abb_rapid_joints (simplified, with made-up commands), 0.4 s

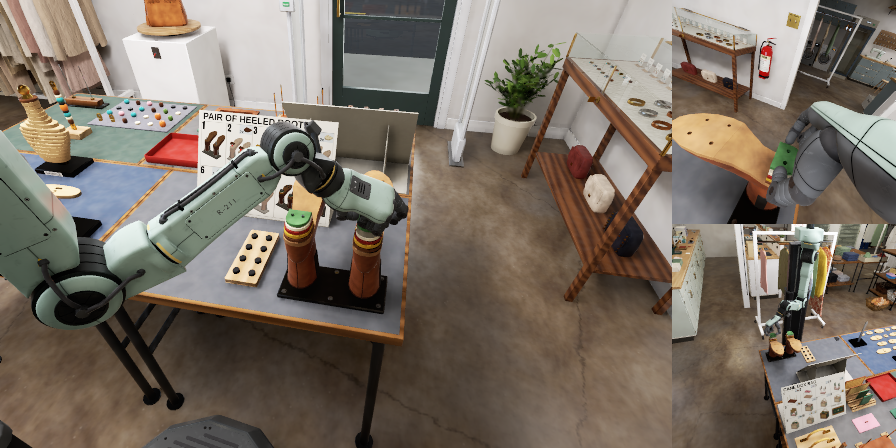R joints 42 0 116 -13 -75 48, 462 -357 235, 35 1 -94, 10 -99 2, 27, tips 22 24 130, 23 87 131, 8 54 76, -13 52 67. Torso joints 800. Base. Camera -103 -450 714, 73 21 -65, 29 -96 1
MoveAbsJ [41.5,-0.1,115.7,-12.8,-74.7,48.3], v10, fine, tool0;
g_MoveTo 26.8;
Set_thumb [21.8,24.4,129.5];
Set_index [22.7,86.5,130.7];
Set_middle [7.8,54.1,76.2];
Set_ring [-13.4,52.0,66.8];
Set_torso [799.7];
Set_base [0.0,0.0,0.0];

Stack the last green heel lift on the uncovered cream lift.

MoveAbsJ [41.5,-0.6,114.4,-13.0,-73.0,48.7], v30, fine, tool0;
g_MoveTo 11.5;
Set_thumb [21.5,31.8,127.2];
Set_index [24.0,76.9,127.2];
Set_middle [7.8,53.9,76.9];
Set_ring [-13.4,52.1,66.8];
Set_base [-0.2,0.0,0.0];
